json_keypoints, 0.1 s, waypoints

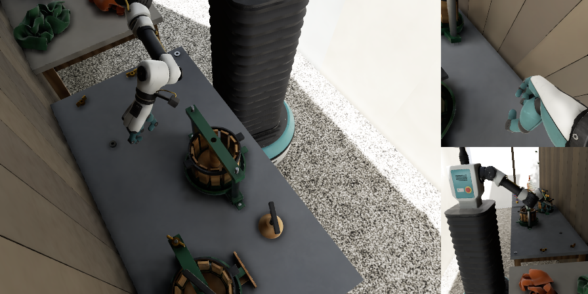R 359 -563 166, 0 4 -100, 46 -89 -4, 18, tips 16 23 106, 17 69 106, 6 44 73, -10 40 65, -21 39 59. Base. Camera 976 -535 1104, -45 17 -87, 36 93 -1
{"arm": {"points": [359.7, -568.2, 285.4, 350.7, -546.0, 166.3, 368.3, -579.8, 164.8], "thumb": [16.2, 23.3, 105.9], "index": [17.1, 69.2, 106.4], "middle": [6.0, 43.7, 73.1], "ring": [-9.8, 40.3, 65.1], "little": [-21.1, 39.3, 58.9]}, "base": [0.0, 0.0, 0.000]}

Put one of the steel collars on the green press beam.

{"arm": {"points": [331.8, -609.9, 245.5, 321.5, -588.5, 126.1, 342.4, -623.1, 124.9], "thumb": [16.2, 21.6, 105.8], "index": [16.1, 72.2, 107.4], "middle": [6.0, 43.7, 74.1], "ring": [-9.8, 41.0, 65.7], "little": [-21.1, 39.3, 59.8]}, "base": [-0.2, -0.2, 0.000]}
